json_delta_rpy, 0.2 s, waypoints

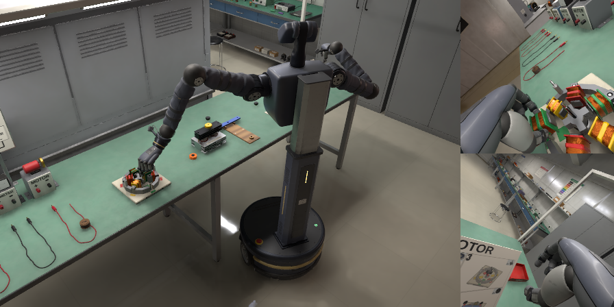R 498 -450 1103, 40 -21 -89, 88 -17 44, 22, tips 15 21 124, 15 73 126, 6 43 74, -10 41 66, -21 39 59. L 0 773 888, -8 14 -99, 43 -89 -16, 14, tips 15 -27 124, 15 -66 125, 7 -45 63, -10 -42 56, -22 -42 51. Base. Camera -1414 881 1997, 76 -28 -59, -34 -94 1

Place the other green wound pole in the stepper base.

{"right": {"position": {"x": 0.2, "y": -0.1, "z": -0.2}, "thumb": {"thumb_x": 0.4, "thumb_y": -0.6, "thumb_z": 0.0}, "index": {"index_x": -0.1, "index_y": -0.4, "index_z": -0.1}, "middle": {"middle_x": -0.1, "middle_y": 0.2, "middle_z": 0.3}, "ring": {"ring_x": 0.0, "ring_y": -0.1, "ring_z": -0.3}, "little": {"little_x": -0.4, "little_y": 0.0, "little_z": -0.6}}, "left": {"position": {"x": 1.0, "y": 1.7, "z": -7.2}, "rotation": {"roll": -0.8, "pitch": -0.8, "yaw": 0.0}, "grip": 0.00, "thumb": {"thumb_x": 4.8, "thumb_y": -38.7, "thumb_z": -17.5}, "index": {"index_x": 7.9, "index_y": 39.2, "index_z": -20.4}, "middle": {"middle_x": 0.0, "middle_y": 0.0, "middle_z": -0.1}, "ring": {"ring_x": 0.2, "ring_y": 0.2, "ring_z": 0.2}, "little": {"little_x": 0.4, "little_y": 0.0, "little_z": -0.1}}}
